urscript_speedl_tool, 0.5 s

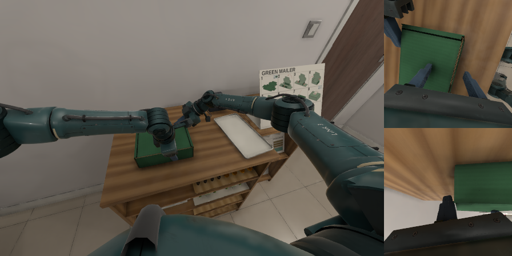R -76 437 510, -75 66 -4, 25 22 -94, 0. L -77 427 351, 8 94 33, 24 30 -92, 76. Base. Head -15 42. Camera 499, 0 67 74, 100 0 0

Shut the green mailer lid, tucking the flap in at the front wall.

speedl(in_tool([0.000, 0.000, 0.000, 0.00, 0.00, 0.00]), a=5) # right
rq_move(255) # right
speedl(in_tool([0.000, 0.001, 0.000, 0.00, 0.00, 0.00]), a=5) # left
rq_move(79) # left
set_base([0.000, 0.000, 0.000])
set_head([0.00, 0.00])
